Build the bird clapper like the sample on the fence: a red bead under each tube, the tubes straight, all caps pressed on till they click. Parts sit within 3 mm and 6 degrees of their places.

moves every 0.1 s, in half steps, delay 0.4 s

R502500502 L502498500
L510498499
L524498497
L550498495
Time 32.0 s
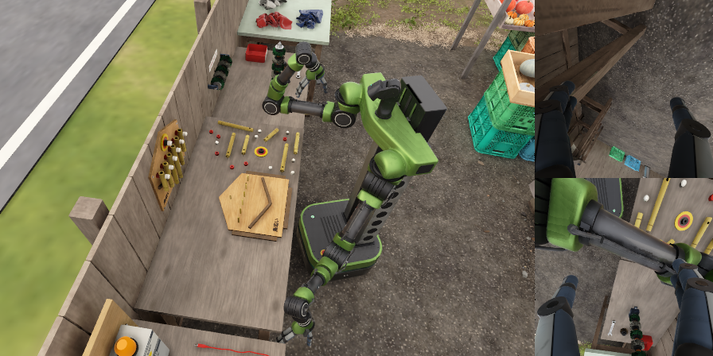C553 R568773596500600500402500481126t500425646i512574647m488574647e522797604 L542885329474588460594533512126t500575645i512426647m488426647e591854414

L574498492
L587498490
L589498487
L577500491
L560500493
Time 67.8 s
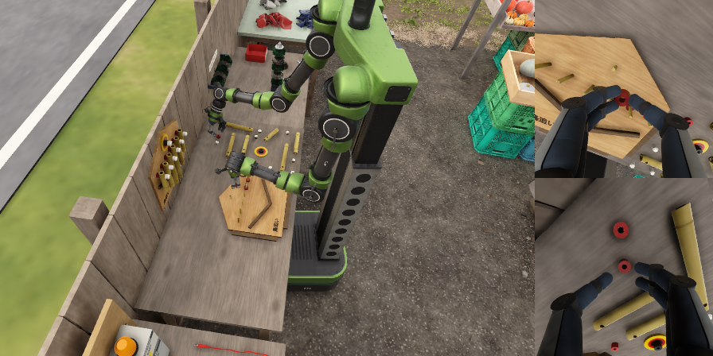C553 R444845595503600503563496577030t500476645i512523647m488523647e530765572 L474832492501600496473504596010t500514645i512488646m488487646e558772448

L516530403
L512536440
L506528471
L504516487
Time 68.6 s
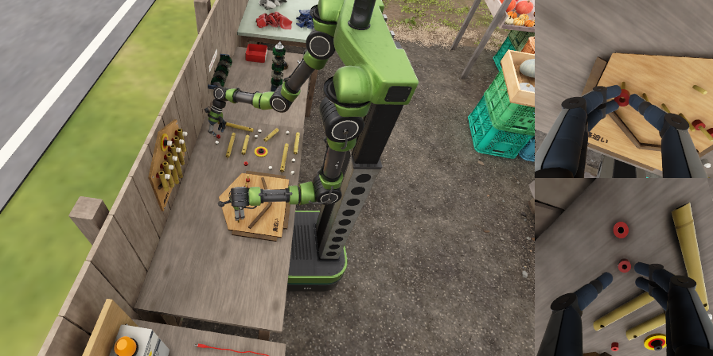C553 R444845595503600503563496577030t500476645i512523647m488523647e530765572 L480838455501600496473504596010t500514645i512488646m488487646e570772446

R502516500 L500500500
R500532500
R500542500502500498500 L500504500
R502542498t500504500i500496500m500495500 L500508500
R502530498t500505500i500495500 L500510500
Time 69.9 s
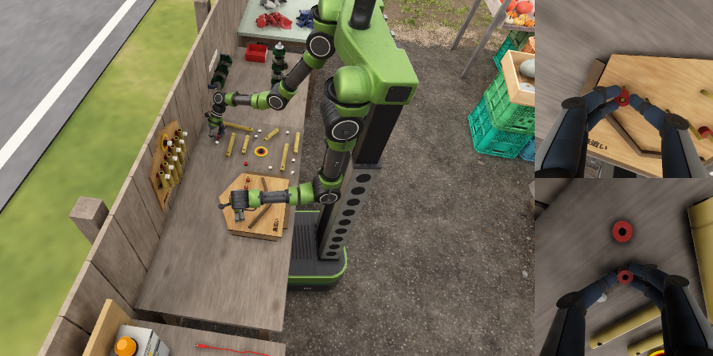C553 R444853595503600504563495577015t500483645i512515647m488515647e526763573 L480842455501600496473504596010t500514645i512488646m488487646e569772446

R506456497t500513495i500492496m500491496 Lt500501500i500499500m500499500
R508416485500496500500t500513494i500491496 Lt500502500i500498500m500498500
R517388465500488500500t500512495m500490496 L502496498t500503500i500497500m500497500
R530392427500476500500 L502482498t500504500i500496500m500496500
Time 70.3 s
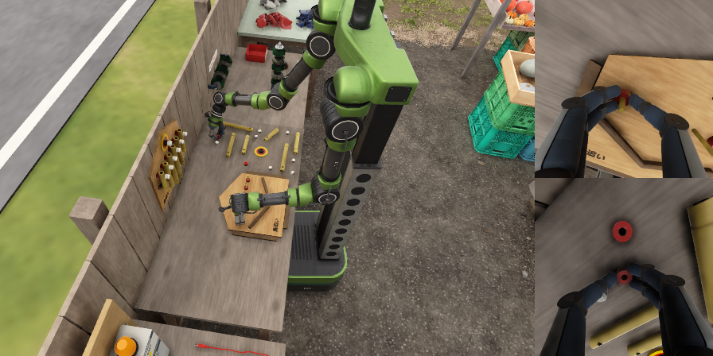C553 R444853595503600504563495578013t500483645i512513647m488513647e526763573 L480848455501600496473504596010t500515645i512487646m488487646e568772446

R547418388500466500500 L502462498t500507500i500492500m500492500
R559452358500454500500 L504434497
R564476343500446500500 L509410493502500500500m500496500
R568490337500440498500 L524408482504500501500
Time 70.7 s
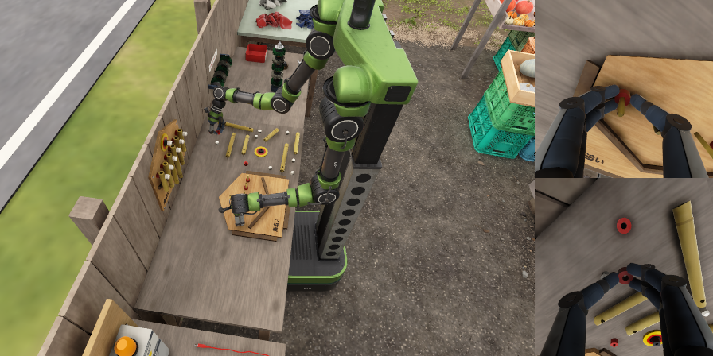C553 R445840592503600504560495580010t500486644i512513646m488513647e531765571 L480849455501600496473505596016t500518645i512485646m488484647e568772446

R570498337498436498500 L536420473508500501500
R570500337498432498500 L540444470
R570500337498430498500 L535464475
R568500337498430498500 L522482485502500500500
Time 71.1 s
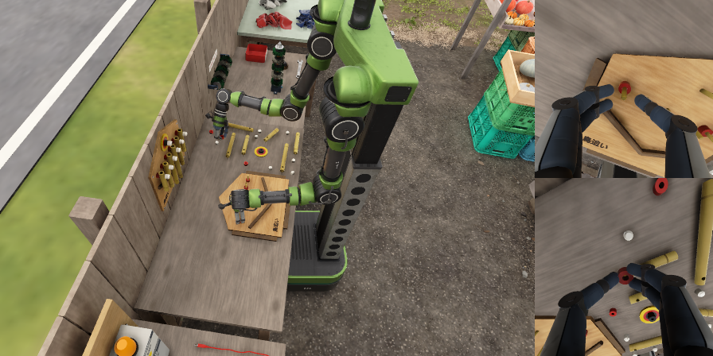C553 R454832570501600505539495592010t500486644i512513646m488513647e542770563 L480839454501600496473504596029t500524645i512478646m488477647e570772446

R566500337498430500500 L513492492
R568500337498432500500
R568500337498434500500
R568500339498440498500
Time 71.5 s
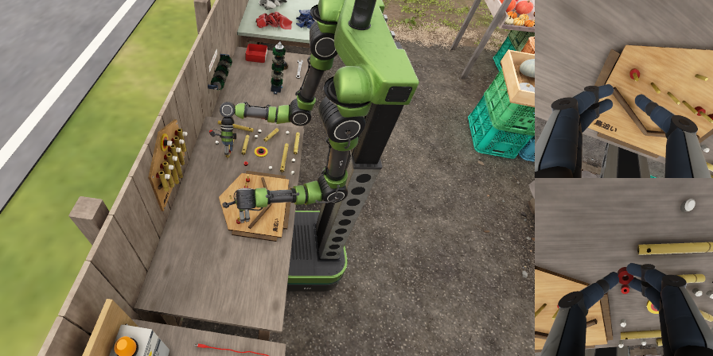C553 R464832544500600506503494600010t500486644i512513646m488513647e551772557 L486830450500600500473500596029t500524645i512477646m488477647e575772448

R566500341498446498500
R560508356498456498500
R551518376498466498500
R538530412498478498500
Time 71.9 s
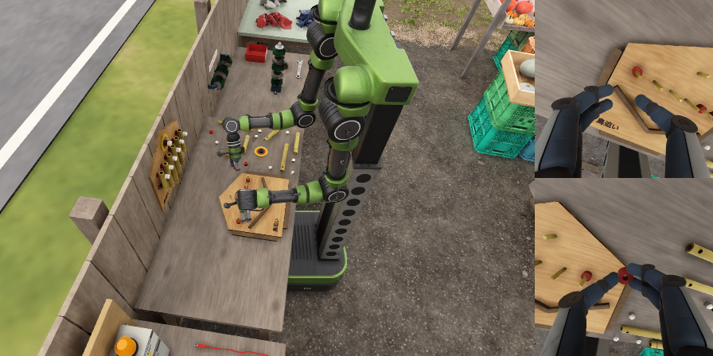C553 R475832518498600505466494594010t500486644i512513646m488513647e554772554 L487829449500600500473500596029t500524645i512477646m488477647e576772448

R523534446
R513528476
R505516491498498500500
hold
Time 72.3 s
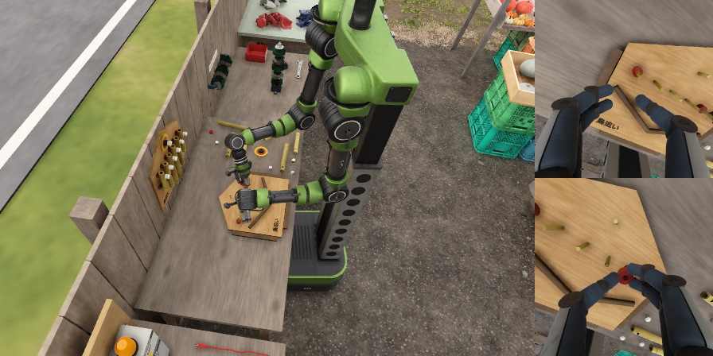C553 R484834496498600505444495583010t500486644i512512646m488513647e552771550 L487829449500600500473500596029t500524645i512477646m488477647e576772448

hold
hold
Rt500510496m500489495
hold
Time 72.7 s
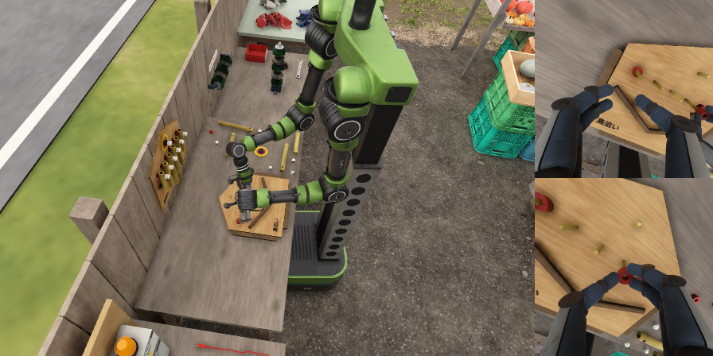C553 R486838491498600504442495581010t500486644i512512646m488513647e550771548 L487829449500600500473500596029t500524645i512477646m488477647e576772448

hold
L502500502
hold
hold
hold
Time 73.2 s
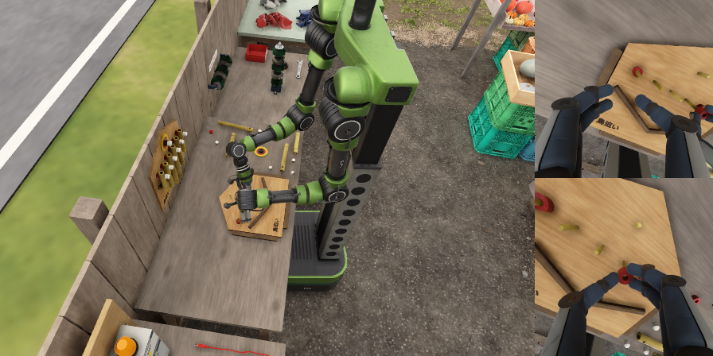C553 R486838491498600504441495581010t500486644i512512646m488513646e550771548 L487829449500600500473500596029t500524645i512477646m488477647e576772448

hold
R502502502 L500498502
R502506502
R502510502
R502514502
R500520502
R502528502
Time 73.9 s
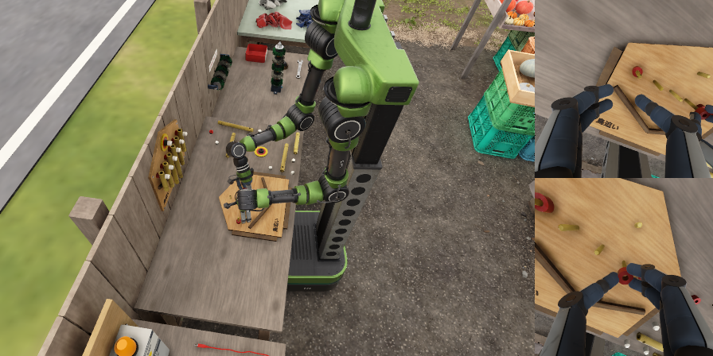C553 R486838491498600504441496581010t500485644i512512646m488513646e550771548 L487830449500600500473500596029t500524645i512477646m488477647e577772448

R502534502
R502536500
R502536500
R502534500t500508498i500493498m500492497
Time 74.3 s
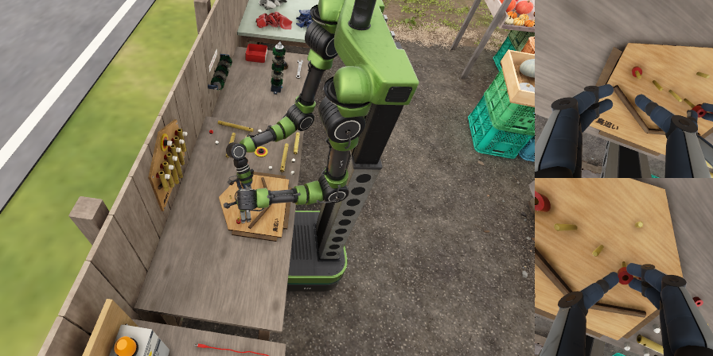C553 R486840491498600504441496581010t500485644i512512646m488513646e550771548 L487829450500600500473500596029t500524645i512477646m488477647e576772448

R502526502t500503499i500498499m500497499
R502516502t500499500i500501500m500501500
R502506502t500498500i500502500m500502500
R502496500t500497500i500503500m500503500
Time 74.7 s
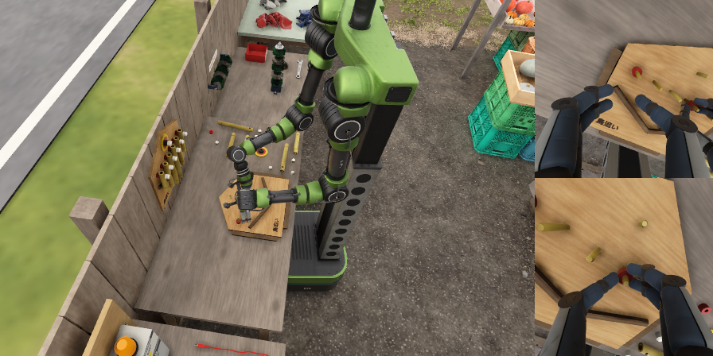C553 R486846491498600504441496581010t500485644i512512646m488513646e549771547 L487829450500600500473500596029t500524645i512477646m488477647e576772448

R502476500t500496500i500504500m500504500
R501452504502498502500t500493500i500508500m500508500
R495420519507490507500t500495500
R484398541516478514500 L503500504
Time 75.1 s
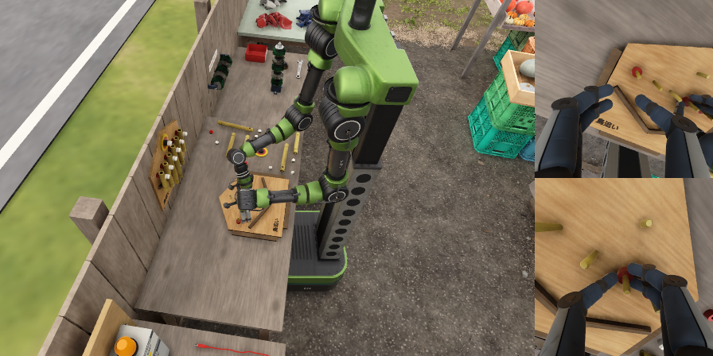C553 R486850491498600504441495581014t500483645i512514646m488515646e548771547 L487829450500600500473500596029t500524645i512477646m488477647e576772448

R467414581528458524500m500502500 L503500522
R452444618535440533500 L503500548
R444476645536422539500 L501502591
R438492656530410540500 L500502627498500500500
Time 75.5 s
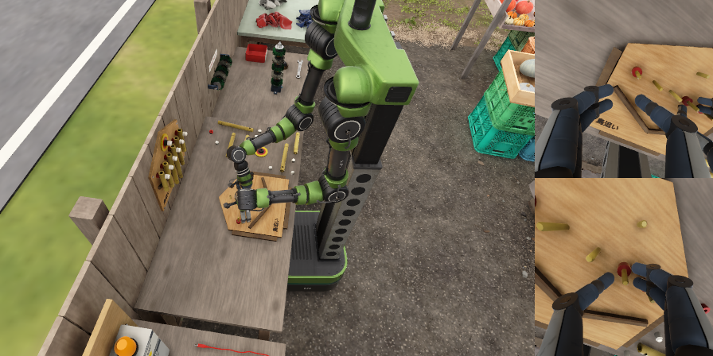C553 R486844492497600505440494580026t500477645i512520646m488521646e550771548 L487829449500600500473500596029t500524645i512477646m488477647e576772448

R434498663521398535500 L500504656
R433500665514392526500 L502504669498500500500
R433500665508386517500 L501504674
R434500663507384507500 L501504674500500500500
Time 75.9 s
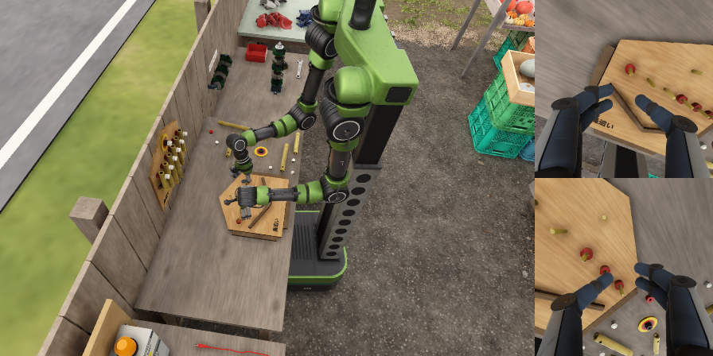C553 R478832507477596516423472558029t500476645i512523646m488523646e553772550 L487830456500600500473500596029t500524645i512477646m488477647e577772447

R432500663508380497500 L501504674500500500500
R430500663512380486500 L501504676500500500500
R429500666521380475500 L501504678498500500500
R429500666532382467500 L499504680
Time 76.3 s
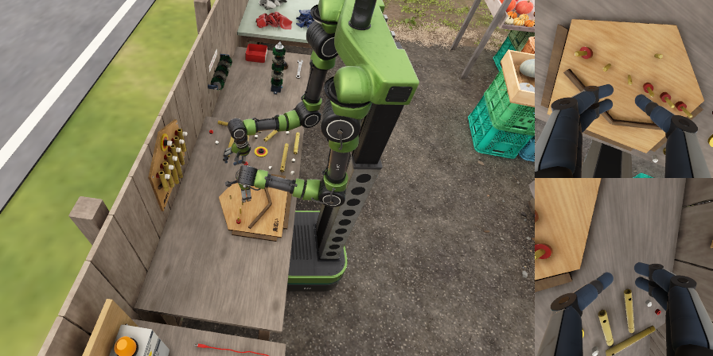C553 R466832533454589504411454506029t500476645i512523646m488523646e559772555 L486831481501600498473502596029t500524645i512477646m488477647e574772443

R428498664544386467500 L501510678
R428498662550392471500 L500520672500500498500
R428504660546400481500 L503540649
R431514655535408491500 L503556619
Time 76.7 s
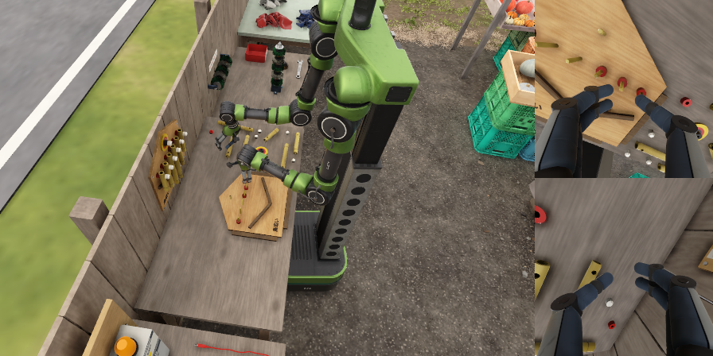C553 R455832558464591480425459448029t500476645i512523646m488523646e548771557 L486832509501600496473504596029t500524645i512477646m488477647e563772447

R441534638520420497500 L503562576
R453552612510436501500 L502556542
R470560573506454501500 L500538516
R483556539503472504500
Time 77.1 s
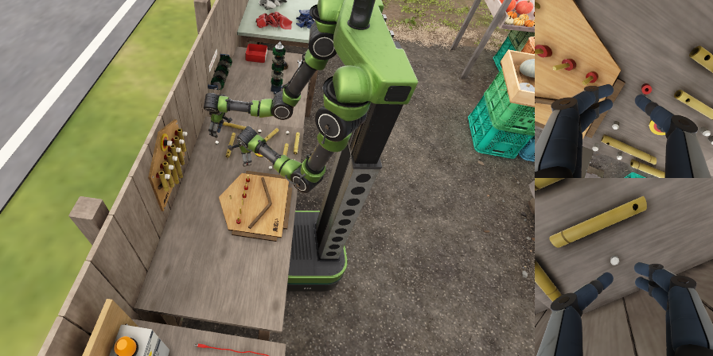C553 R443833584490599488466486407029t500476645i512523646m488523646e528765561 L486835536502600495473505596029t500524645i512477646m488477647e550770461

R494538513503484504500 L502506498
R498520502
hold
hold
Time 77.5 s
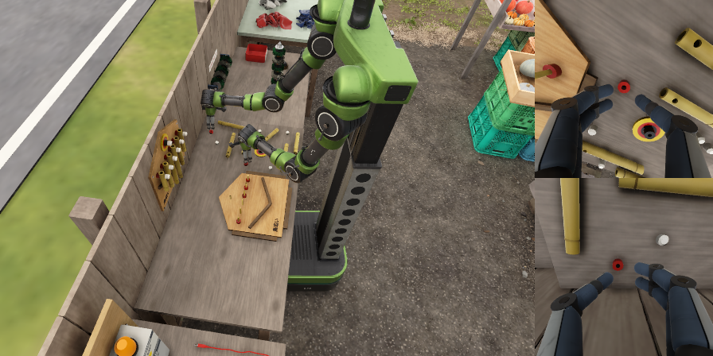C553 R435839604496600494504494400029t500476645i512523646m488523646e519760568 L486844547502600495473506596029t500524645i512477646m488477647e545767469

R502498500500500500500
hold
hold
hold
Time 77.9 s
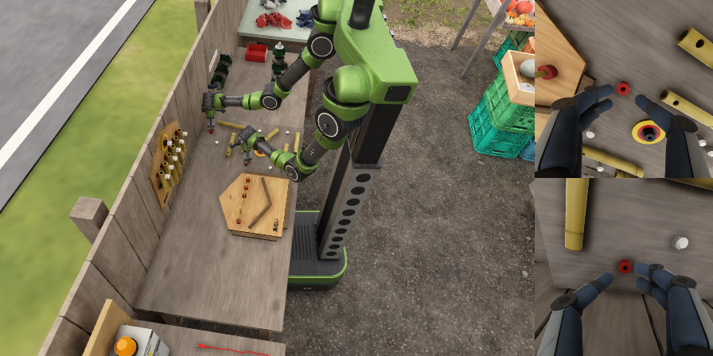C553 R434845606495600494511495401029t500476645i512523646m488523646e518759569 L486845547502600495473505596029t500524645i512477646m488477647e545767469

hold
L501498496
R503498495
hold
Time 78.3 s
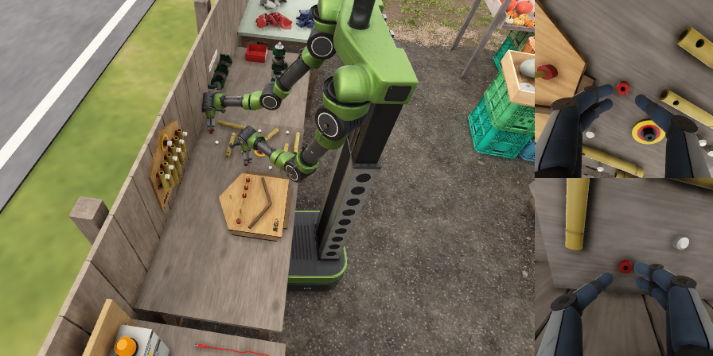C553 R434845606495600494511495401029t500476645i512523646m488523646e518759569 L486845547502600495473505596029t500524645i512477646m488477647e545767469

hold
R502496498
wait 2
L502514498
L502530500498500502500
L500542500
L500540500t500497500i500504500m500504500
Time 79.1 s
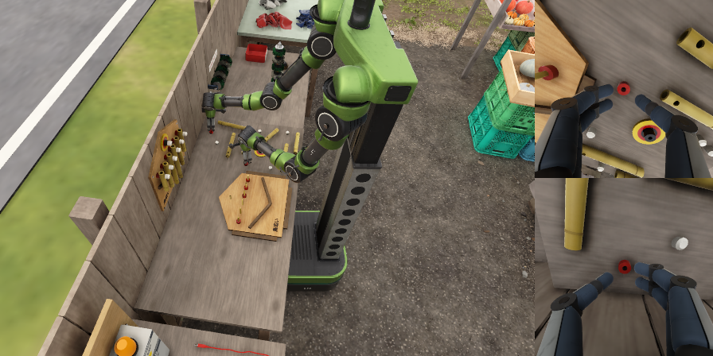C553 R434845606495600494511495401029t500476645i512523646m488523646e518759569 L486845546502600495473505596029t500524645i512477646m488477647e545768469

L500532500t500496500i500505500m500505500
L502520498m500505500
L502510498t500496500i500505500m500505500
Lt500496500i500505500m500505500
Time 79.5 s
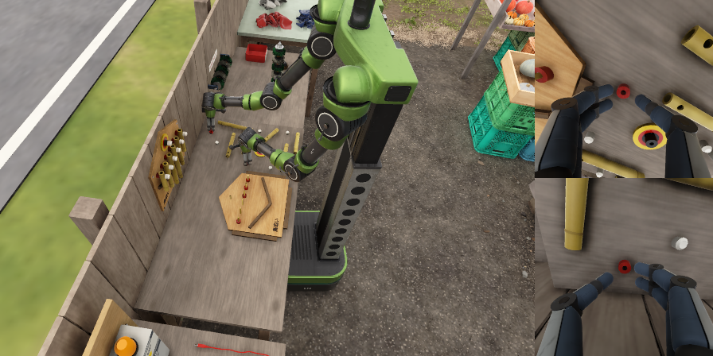C553 R434845606495600494511495401029t500476645i512523646m488523646e518759569 L486849546501600495473506596029t500524645i512477646m488477647e544767470

Li500505500m500505500
Lt500496501i500505500m500505500
Lt500501501i500505500m500506500
L503500495t500497499i500503499m500504499
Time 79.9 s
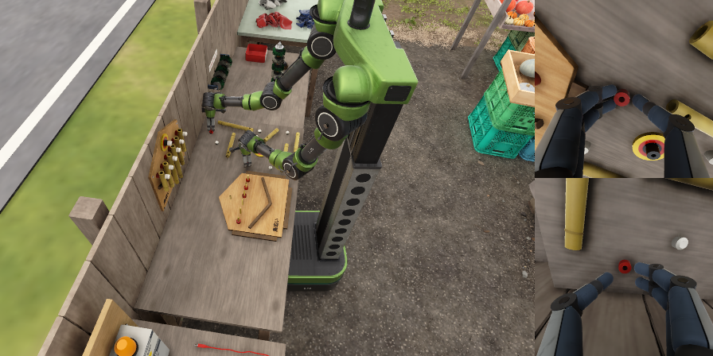C553 R434845606495600494511495401029t500476645i512523646m488523646e518759569 L485853547501600495473505596020t500520645i512482646m488483647e543766471

L503484495t500492496i500506497m500507496
L503460495t500487494i500508495m500509495
L500420488500498500500i500508496
L501392467500496500500t500488496i500509497m500509497
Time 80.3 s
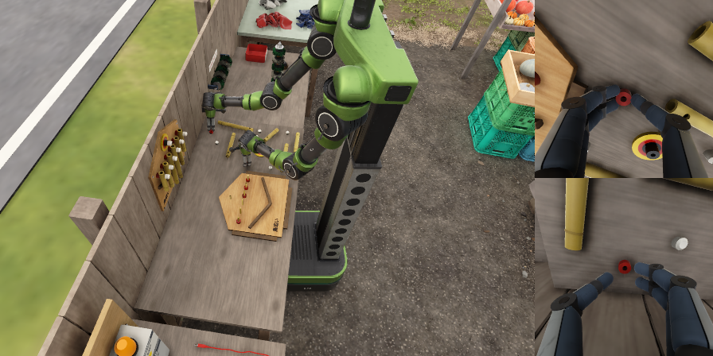C553 R434845606495600494511495401029t500476645i512523646m488523646e518759569 L485853547501600495473505596014t500518646i512486647m488487648e543766471

L498392428500490500500i500510497
L498414387500486500500
L495448353500482500500
L495474337500480500500
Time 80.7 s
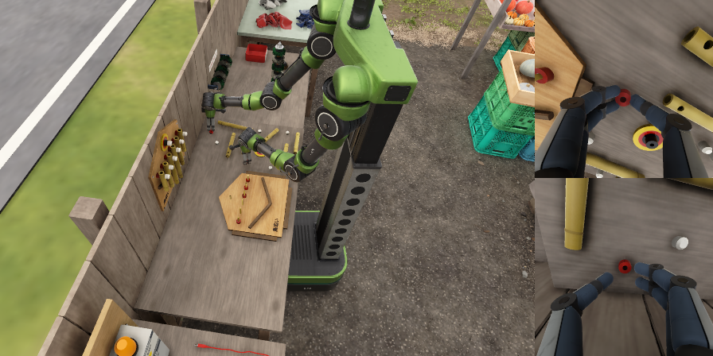C553 R434845606495600494511495401029t500476645i512523646m488523646e518759569 L485846546501600495472505596012t500516644i512487646m488487646e544767469

L494492329500476500500
L494498329500476500500
L494500329500474500500
L496500331498476500500
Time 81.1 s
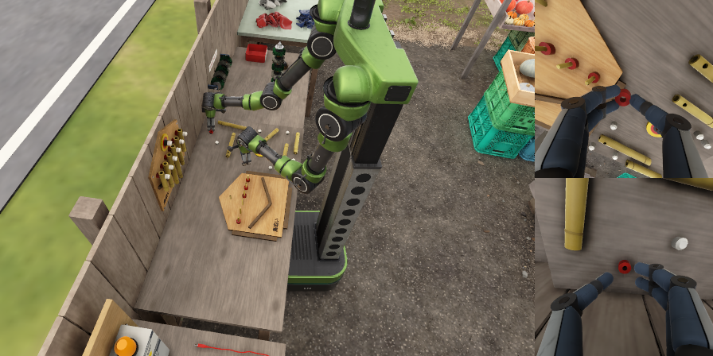C553 R434845606495600494511495401029t500476645i512523646m488523646e518759569 L485833532501600495467505594012t500516644i512487646m488487647e552771458

L496500331498478500500
L495502335498480500500
L495510349498482500500
L496520373498486500500
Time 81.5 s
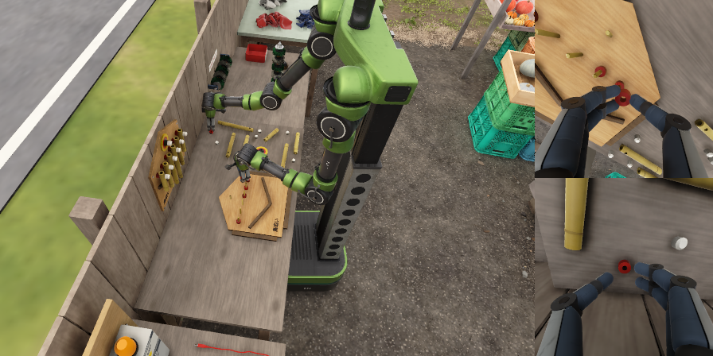C553 R434845606495600494511495401029t500476645i512523646m488523646e518759569 L483832505502600497455504589012t500516644i512487646m488487647e564772446

L497530411
L500536445
L500528474
hold
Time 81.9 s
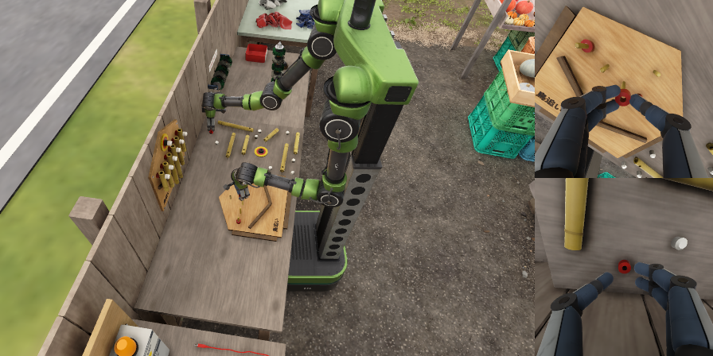C553 R434844606495600494511495401029t500476645i512523646m488523646e518759569 L482833476502600497444504582012t500516644i512487646m488487647e574772443

Lt500489496m500510496
hold
hold
hold
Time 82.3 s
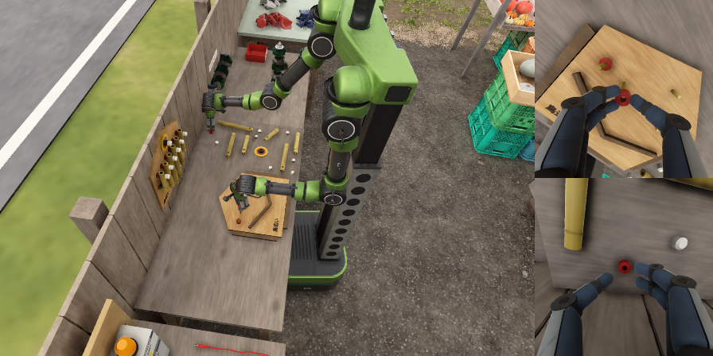C553 R434845606495600494511495401029t500476645i512523646m488523646e518759569 L482838467503600496442505581012t500516644i512487646m488487647e576772444

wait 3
R500514498
R498530498500500502500 L502500500
R496542499 L502504500
R498540498t500503500i500496500m500496500 L502508500
R498530500t500504500m500495500 L502510500
R502520500i500496500 L502514500
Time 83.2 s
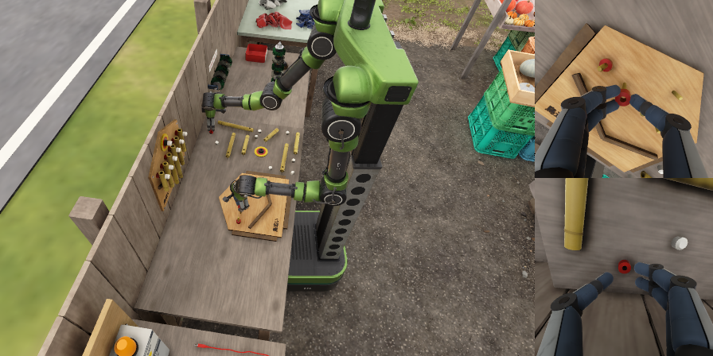C553 R434845606495600494511495401029t500476645i512523646m488523646e517759569 L482838467502600496442505581012t500516644i512487646m488487647e576772444

Rt500504500i500496500m500495500 L502520500
Rt500504500i500496500m500495500 L502528500
Ri500496500m500495500 L502534500
Rt500504500i500496500m500495500 L502536500
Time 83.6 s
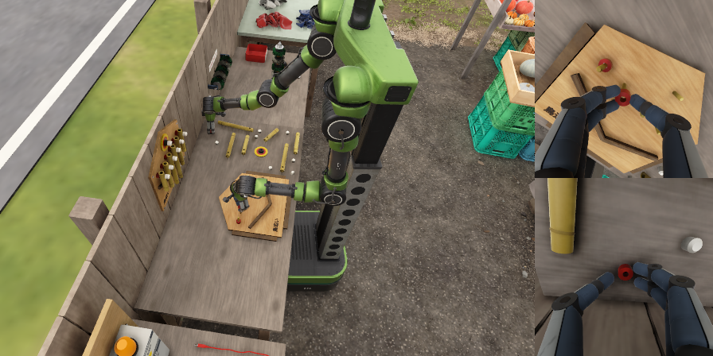C553 R433852606494600494511495401025t500479645i512520646m488520647e513756570 L482839467502600496442505581012t500516644i512487646m488487647e576772444

Rt500499500i500495500m500495500 L502536500
R502498498t500502499i500499499m500498499 L502534500t500492497i500508497m500508497
R502482498t500507498i500496498m500495498 L502526500t500497499i500503499m500503499
R504456497500502500500t500512496i500493497m500493497 L500516500t500501500i500499500m500499500
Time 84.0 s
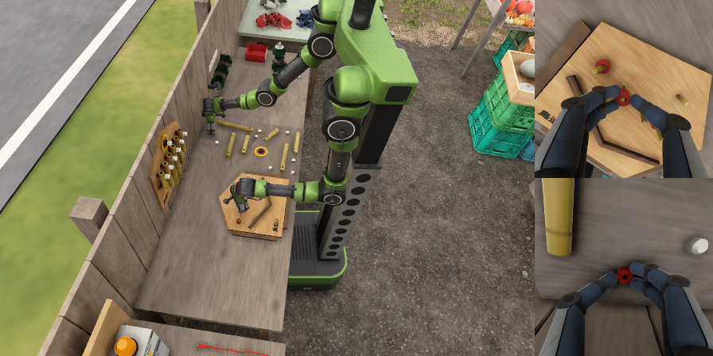C553 R433853606494600494511495401016t500482645i512516646m488515647e512756571 L482843467503600496442505581012t500516644i512487646m488487647e575772444

R506418487500508500500t500512496i500491497m500492497 Lt500502500i500498500m500498500
R516390467500516500500t500511496i500491497m500490496 L502496500t500503500i500497500m500497500
R530394429500534500500 L502476498t500504500i500496500m500496500
R547416392498552498500 L503454495500502500500t500505501i500492500m500491500
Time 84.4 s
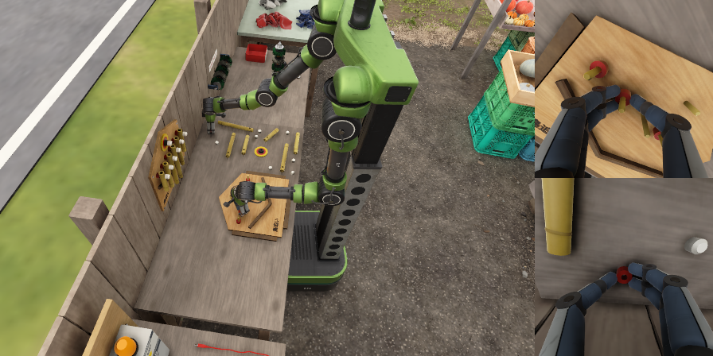C553 R433852606494600494511495401014t500483645i512515646m488513646e512756571 L482849467503600496442505581013t500517645i512486646m488487647e574772445

R557450363490568499500 L514420488500514500500i500494500m500493500
R563476350478578503500 L531398473500534500500
R566492343465588509500 L561406447498568498500
R570498342456594518500 L586430423498598498500
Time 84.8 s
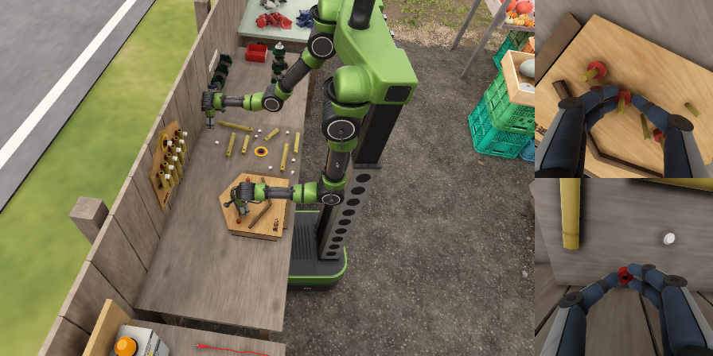C553 R435838602493600495503495400010t500486644i512513646m488513646e521761567 L482849467502600496442505581019t500520645i512483647m488484647e574772445

R572500342455602525500 L601460413498606498500
R572500340460606530500 L595476418500596498500
R572500338469610527500 L578486436500570498500
R570500337479612521500 L556492454500544498500
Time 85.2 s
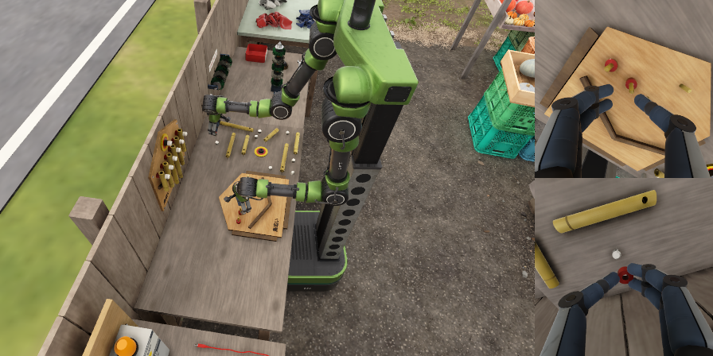C553 R444832579488599490464486408010t500486644i512513646m488513646e530766560 L485835464502600495455505589029t500523646i512477647m488477647e579771445

R570500337488614512500 L535496473
R568500337492614503500
R568500337493612493500
R568502337492610483500
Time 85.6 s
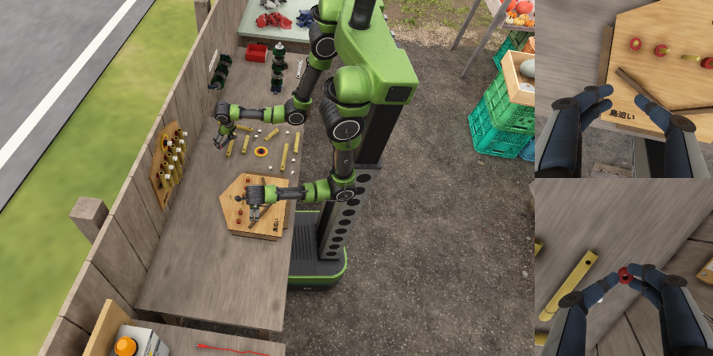C553 R454832553464591482426460446010t500486644i512513646m488513646e547771556 L500830451499600494506506600029t500523646i512477647m488477647e585770449

R566500337486606472500 L502500500
R566500339480600460500
R564498341471590456500
R563500346465580454500
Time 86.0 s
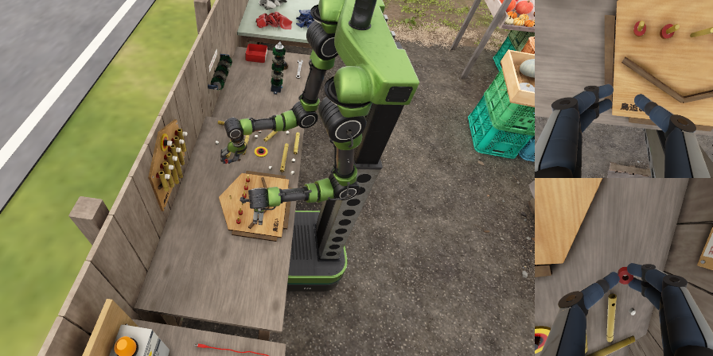C553 R464832528454589504411454501010t500486644i512513646m488513646e555772553 L504829447499600494515506599029t500523646i512477647m488477647e587770450

R557508361467568464500
R548516382472554474500
R534528416482534484500
R523534448489520492500
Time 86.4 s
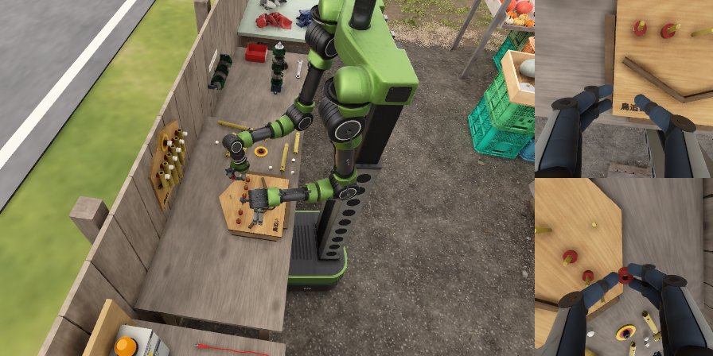C553 R474832502476596516420471553010t500486644i512513646m488513646e548771547 L504829447499600494515506599029t500523646i512477647m488477647e587770450

R512528474
hold
hold
hold
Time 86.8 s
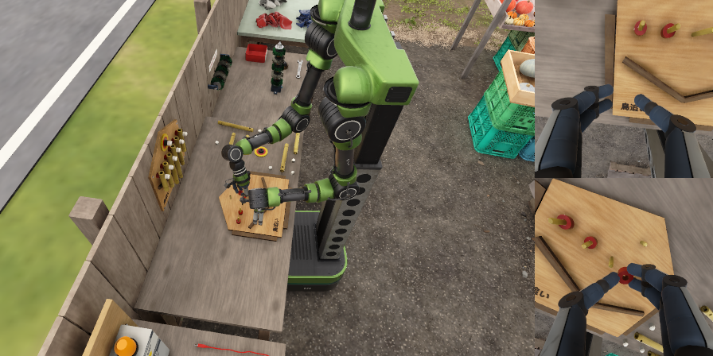C553 R482834482496600506439493579010t500486644i512513646m488513646e544769542 L504829447499600494515506599029t500523646i512477647m488477647e587770450

hold
hold
hold
R501500504
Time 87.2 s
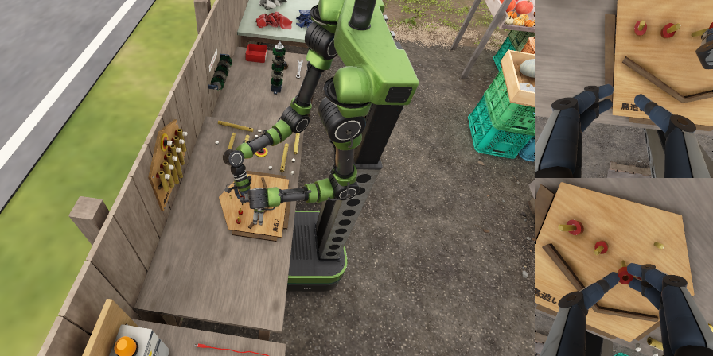C553 R484838478498600504442496581010t500486644i512513646m488513646e544769542 L504829447499600494515506599029t500523646i512477647m488477647e587770450

hold
hold
hold
hold
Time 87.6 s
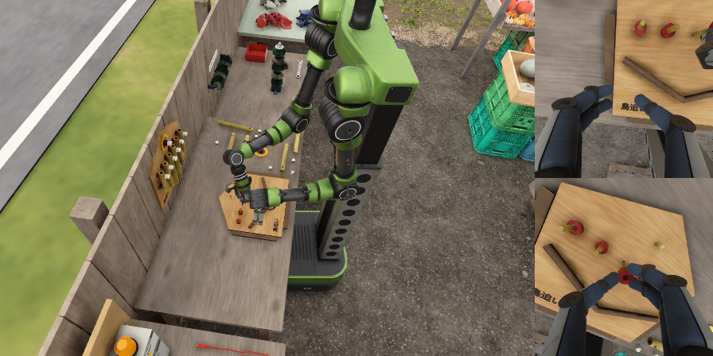C553 R484838478498600503442496581010t500486644i512513646m488513646e544769542 L504829447499600494515506599029t500523646i512477647m488477647e587770450

R502500500502500500500
R504500499502500498500
R504502499
R502506500502500498500
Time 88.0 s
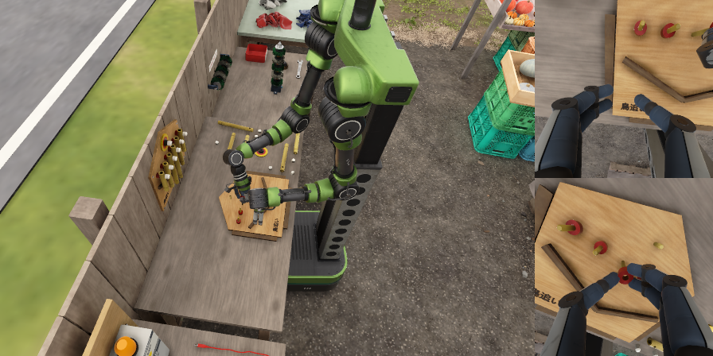C553 R484838479498600503442496581010t500486644i512513646m488513646e544769542 L504829447499600494515506599029t500523646i512477647m488477647e587770450

R502510500
R502514500
R502520502
R502528502
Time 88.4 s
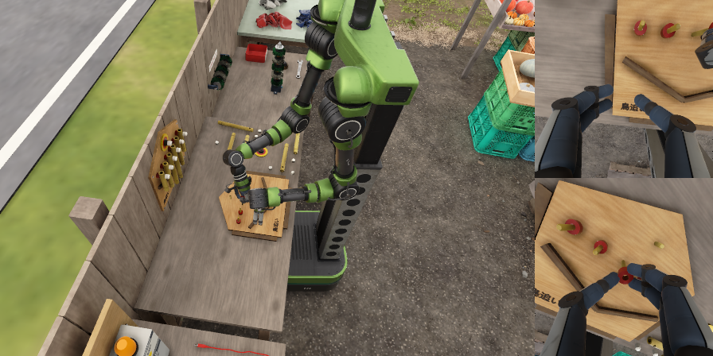C553 R484838479499600504442496581010t500486644i512513646m488513646e543769541 L504829447499600494515506599029t500523646i512477647m488477647e587770450

R502532502
R502536502
R502536502
R502534502t500507497i500494498m500492497
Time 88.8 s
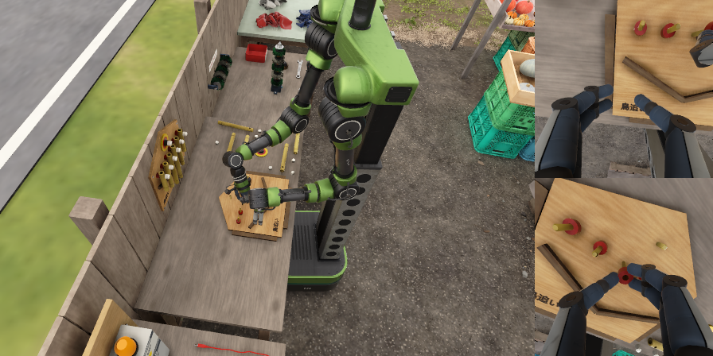C553 R484840479499600505442496581010t500486644i512513646m488513646e543769541 L504829447499600494515506599029t500523646i512477647m488477647e587770450

R502526502t500502499i500498499m500497499
Rt500499500i500501500m500501500
Rt500498500i500502500m500502500
R500496500t500497500i500503500m500504500
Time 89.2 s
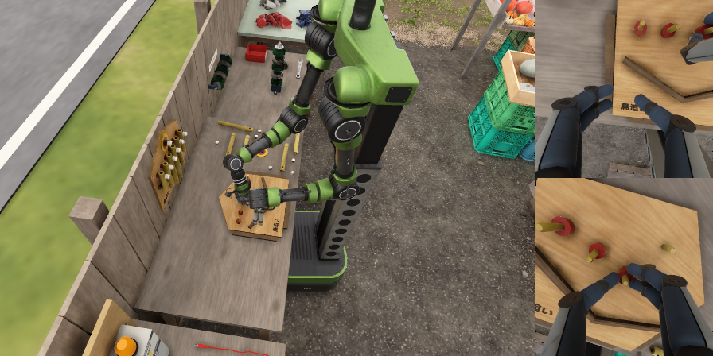C553 R484846479500600505442496581010t500486644i512513646m488513646e542768540 L504829447499600494515506599029t500523646i512477647m488477647e587770450

R500478500t500496500i500504500m500504500
R501456504t500493500i500507500m500509500
R502422516500508500500t500495500m500507500
R503402538500520500500t500497501
